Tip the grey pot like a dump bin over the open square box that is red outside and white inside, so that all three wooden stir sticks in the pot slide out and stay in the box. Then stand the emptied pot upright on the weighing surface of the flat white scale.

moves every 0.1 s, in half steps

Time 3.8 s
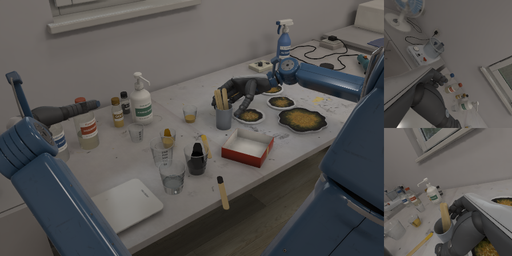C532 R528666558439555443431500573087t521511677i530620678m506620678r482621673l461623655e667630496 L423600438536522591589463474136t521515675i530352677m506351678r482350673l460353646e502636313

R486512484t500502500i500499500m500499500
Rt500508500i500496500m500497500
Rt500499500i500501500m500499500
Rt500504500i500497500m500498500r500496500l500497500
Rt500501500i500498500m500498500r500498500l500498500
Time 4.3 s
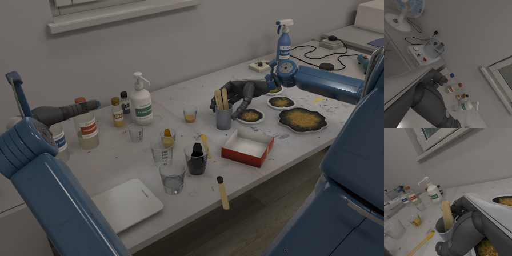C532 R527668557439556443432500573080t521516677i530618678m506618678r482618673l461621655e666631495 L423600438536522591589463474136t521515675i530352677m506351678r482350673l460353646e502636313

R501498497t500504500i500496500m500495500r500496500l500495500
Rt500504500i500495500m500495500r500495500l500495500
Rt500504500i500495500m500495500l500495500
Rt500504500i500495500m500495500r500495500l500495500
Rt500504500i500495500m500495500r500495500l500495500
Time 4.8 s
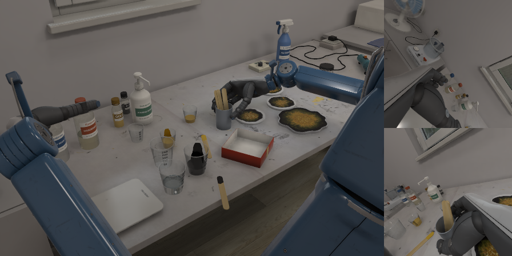C532 R527668557439556443432500573067t522522677i529610678m506610678r483611673l461613655e666631495 L423600438536522591589463474136t521515675i530352677m506351678r482350673l460353646e502636313

Rt500504500i500494500m500495500r500495500l500495500
Rt500504500i500494500m500495500r500495500l500495500
Rt500504500i500494500m500495500r500495500l500495500
Rt500500499i500498500m500500499r500495500l500495500
Rt500508499i500497499m500499499r500494500l500496500
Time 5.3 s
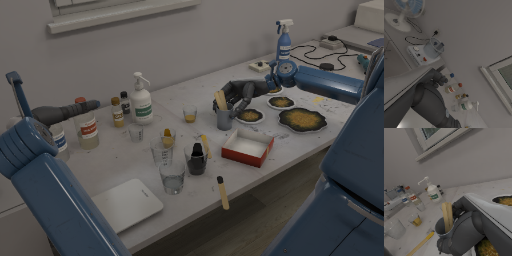C532 R527668557439556443432500573060t522523677i529604678m506606678r483603673l461605655e666631495 L423600438536522591589463474136t521515675i530352677m506351678r482350673l460353646e502636313

Rt501516498i500493499m500497499l500497500
Rt501520497i500490498m500494499
Rr500497499
Rt501519497i500488498m500492499l500498500
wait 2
Rm500493498
hold
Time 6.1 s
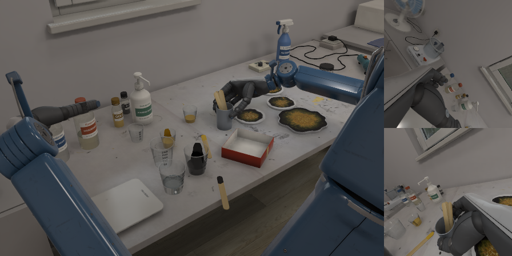C532 R527668557439556443432500573057t522526677i530604678m506605678r482599672l461601655e666631495 L423600438536522591589463474136t521515675i530352677m506351678r482350673l460353646e502636313

R502490499
R501480497502498499500
R503462495506494500500
R505446490513488502500
R508442485520482504500
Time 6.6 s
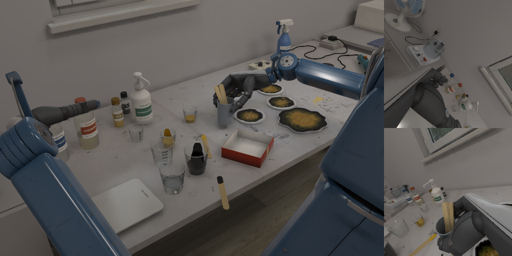C532 R527660556442559444427494569056t522527677i530603678m506605678r482599672l461601655e668629497 L423600438536522591589463474136t521515675i530352677m506351678r482350673l460353646e502636313

R508452479525476504500
R509462476526474502500
R511470475526472502500
R511476475528472501500
R510480472527474499500
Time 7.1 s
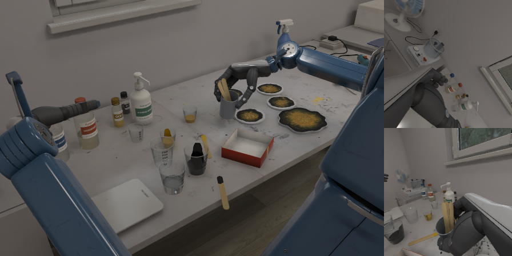C532 R530652550454573448414479546056t522527677i530603678m506605678r482599672l461601655e670625501 L423600438536522591589463474136t521515675i530352677m506351678r482350673l460353646e502636313

R511480469527474498500
R511482469527474498500
R511484469528474497500
R511488469528474495500
R512488467527476493500
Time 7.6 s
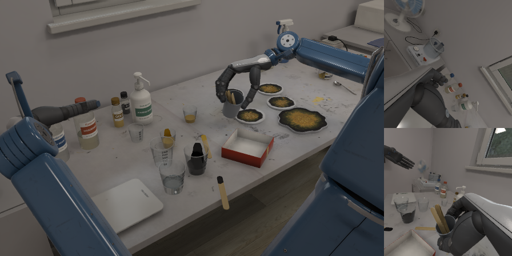C532 R533650543468586460405474518056t522527677i530603678m506605678r482599672l461601655e673621505 L423600438536522591589463474136t521515675i530352677m506351678r482350673l460353646e502636313

R512490467527476493500
R511490465529476492500
R511492465529478492500
R512494467530478490500
R512496467530480488500
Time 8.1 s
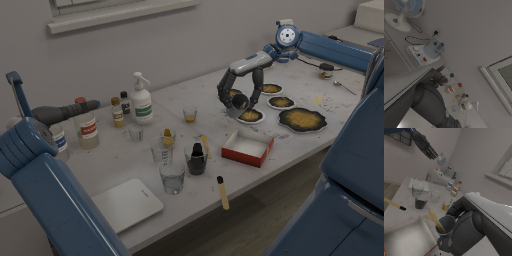C532 R537649535482597481402481492056t522527677i530603678m506605678r482599672l461601655e676616508 L423600438536522591589463474136t521515675i530352677m506351678r482350673l460353646e502636313

R510496467528480489500
R510498467528482489500
R508498474522486491500
R504498482515490493500
R503500491509494495500
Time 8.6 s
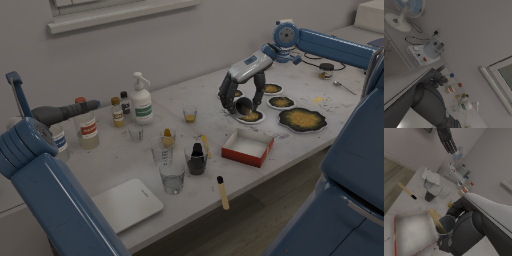C532 R539650530492600500403492477056t522527677i530603678m506605678r482599672l461601655e676613512 L423600438536522591589463474136t521515675i530352677m506351678r482350673l460353646e502636313

R503498495504498499500
hold
hold
hold
R503502495504500501500
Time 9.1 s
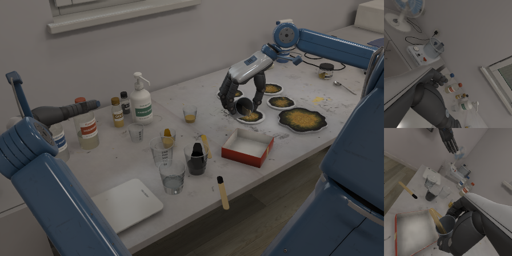C532 R539650530492600501403493476056t522527677i530603678m506605678r482599672l461601655e676612512 L423600438536522591589463474136t521515675i530352677m506351678r482350673l460353646e502636313

R502506493509500503500
R504512488519500506500
R508518485528500510500
R508520480535500510500
R508522479535500511500
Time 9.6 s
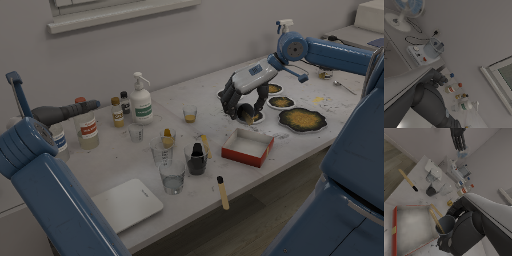C532 R540654527486596523403492475056t522527677i530603678m506605678r482599672l461601655e683614508 L423600438536522591589463474136t521515675i530352677m506351678r482350673l460353646e502636313

R505522477535500511500
R507522477535500510500
R507520477535498510500
R507520477535498511500
R507520477537500511500
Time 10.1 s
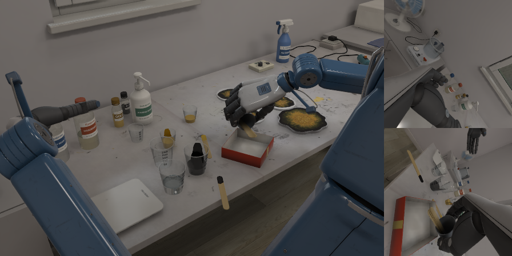C532 R541660524477582552404491472056t522527677i530603678m506605678r482599672l461601655e691621496 L423600438536522591589463474136t521515675i530352677m506351678r482350673l460353646e502636313

R507518477537500511500
R507514477535500510500
R510514478535500510500
R510512478537500511500
R508512479537500511500
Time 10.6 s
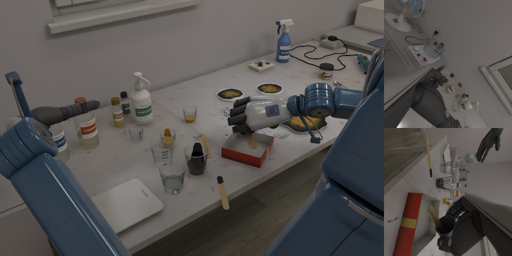C532 R542662519470559575405491469056t522527677i530603678m506605678r482599672l461601655e697632476 L423600438536522591589463474136t521515675i530352677m506351678r482350673l460353646e502636313

R504510482537500509500
R504510488535500510500
R500508506532500508500
R494506527528500508500
R489496544516500505500
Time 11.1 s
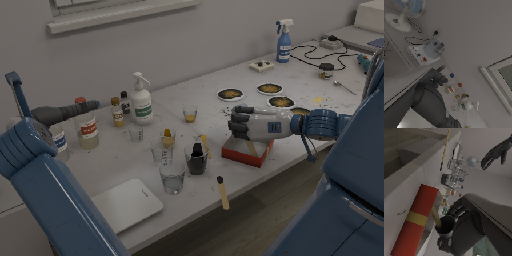C532 R541663522466534588406492467056t522527677i530603678m506605678r482599672l461601655e698640455 L423600438536522591589463474136t521515675i530352677m506351678r482350673l460353646e502636313

R489486548
R490468541497500499500
R496460527495500497500
R500462513493500498500
R501474504
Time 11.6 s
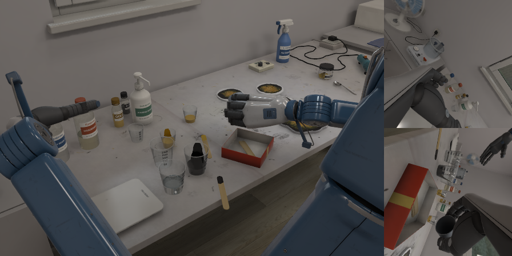C532 R539656530467536587406493467056t522527677i530603678m506605678r482599672l461601655e696637467 L423600438536522591589463474136t521515675i530352677m506351678r482350673l460353646e502636313

R503486501
hold
hold
hold
R500494500496500499500
R498488501491500499500
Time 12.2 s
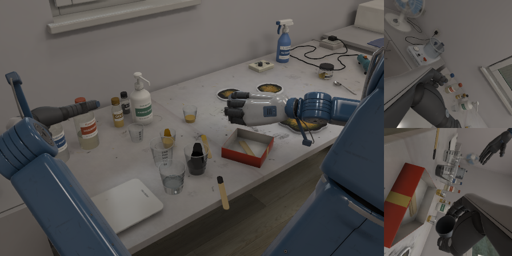C532 R539655530467537587406492467056t522527677i530603678m506605678r482599672l461601655e696636469 L423600438536522591589463474136t521515675i530352677m506351678r482350673l460353646e502636313

R494480502483498499500t500519496i498489497m501493498
R490474501474498498500
R485466499468498498500
R480464496463496497500
R476466491461496498500
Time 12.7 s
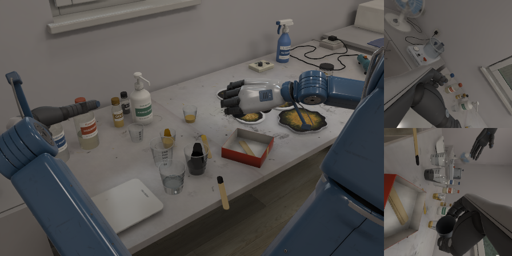C532 R535649529466557575406487468056t522527676i529603677m506605678r482599672l461601655e693628486 L423600438536522591589463474136t521515675i530352677m506351678r482350673l460353646e502636313

R472466490461498498500
R467470483461498498500
R464470480461498498500
R461472477461498498500
R456474475461500498500
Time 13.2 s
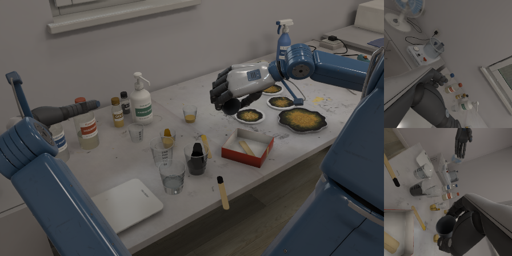C532 R526643523467580550406479473056t522527676i529603677m506605678r482599672l461601655e681622500 L423600438536522591589463474136t521515675i530352677m506351678r482350673l460353646e502636313

R453476471461502498500
R451476468462502500500
R450478464464502499500
R447480461463502497500
R444480458463502497500
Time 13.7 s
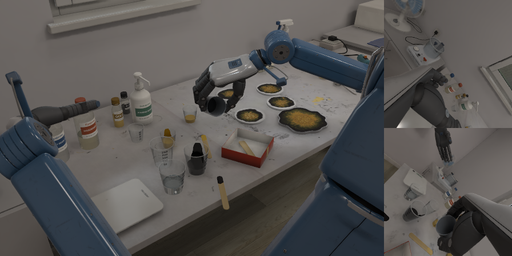C532 R513639513471593520405474483056t522527676i529603677m506605678r482599672l461601655e663624504 L423600438536522591589463474136t521515675i530352677m506351678r482350673l460353646e502636313

R441482454464504499500
R439484451464504499500e418522481
R439486449466504499500
R436486445465506497500
R435488444467506496500
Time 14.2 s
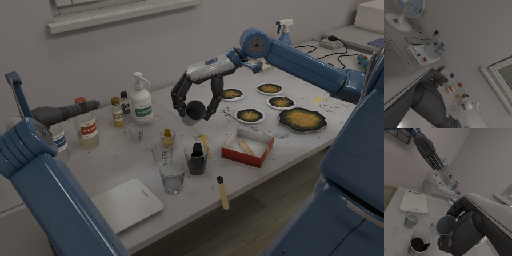C532 R498636500473596492404473494056t522527676i529603677m506605678r482599672l461601655e642628500 L422600438536522591589463474136t521515675i530352677m506351678r482350673l460353646e502636313

R434492440468506498500
R434494440468506498500
R432498436470506497500
R432500436470506497500
R432502434470508497500
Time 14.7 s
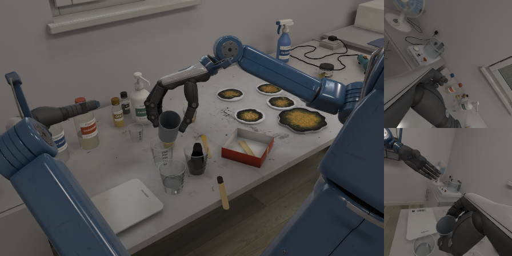C532 R477635480477589462403478508056t522527676i529603677m506605678r482599672l461601655e622631491 L422600438536522591589463474136t521515675i530352677m506351678r482350673l460353646e502636312

R432504434471508495500e436500466
R433508432471508495500e449482498
R434510435472508497500e459466522
R437518437471508495500e461462528
R439524438469510496500e456474508
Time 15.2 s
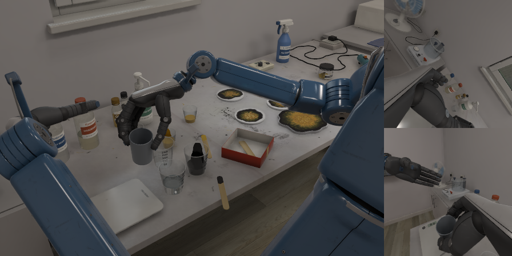C532 R458638461479577439402488518056t521527676i529603677m506605678r482599672l461601655e608626491 L422600438536522591589463474136t521515675i530352677m506351678r482350673l460353646e502636312

R444536440469510496500
R451548447469510496500
R463566458475508496500
R477578474482508496500
R492572488
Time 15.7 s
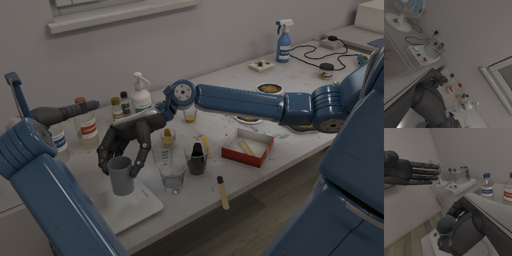C532 R446652447480561423403500525056t521527676i529603677m506605678r482599672l461601655e598628480 L422600438536522591589463474136t521515675i530352677m506351678r482350673l460353646e502636313

R501558497498504501500
R504542501
R503530503
R503516501500502500500t500519497i500490499r500500501
R503510501
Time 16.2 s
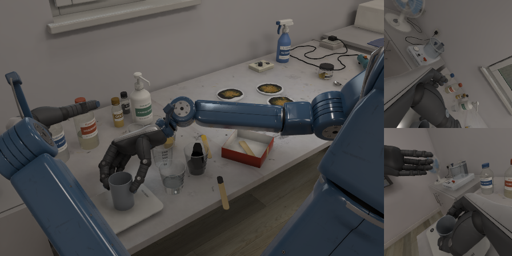C532 R445663447479559422404500527056t521527676i529603678m506605678r482599672l461601655e598630476 L422600438536522591589463474136t521515675i530352677m506351678r482350673l460353646e502636312

hold
Rr500498500
R504498499
hold
hold
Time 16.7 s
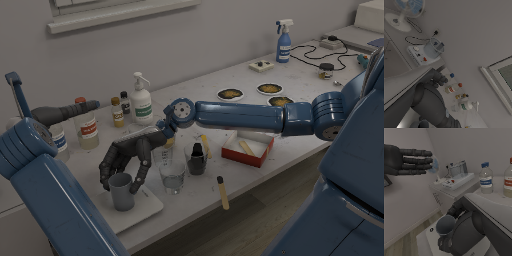C532 R445663447478559423404500527056t521527676i529603678m506605678r482599673l461601655e598631476 L422600438536522591589463474136t521515675i530352677m506351678r482350673l460353646e502636313

hold
Rt500509499i500495499m500496499r500499500
Rt499500500i500499500m500499500r500500501
Rt500499500i500501500m500501500r500501500l500501500
hold
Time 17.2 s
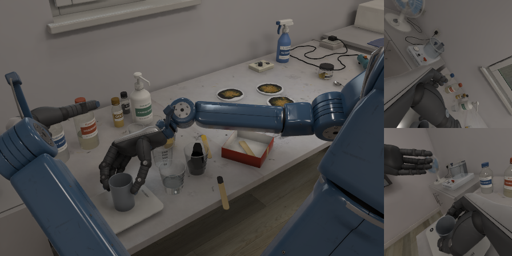C532 R445663447478560423404500527059t521524677i530604678m506606678r482600674l461601655e598631476 L422600438536522591589463474136t521515675i530352677m506351678r482350673l460353646e502636313

Ri500501500m500502500r500502499l500502500
Rt500500499i500502500r500502500l500502500
Rt500496500i500506500m500505500r500505500l500506500
Rt500492500i500510500m500507500r500511500l500511500
Rt500495501i500507500m500505500r500512500l501511500
